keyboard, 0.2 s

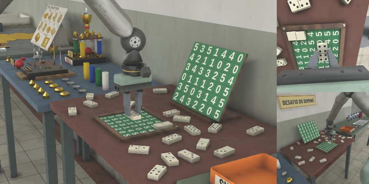R -17 412 1203, -1 100 0, -86 -1 -51, 27. Base. Camera 475, 0 28 96, 100 0 0

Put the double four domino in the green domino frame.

> d45 f4 w22 e1 x27
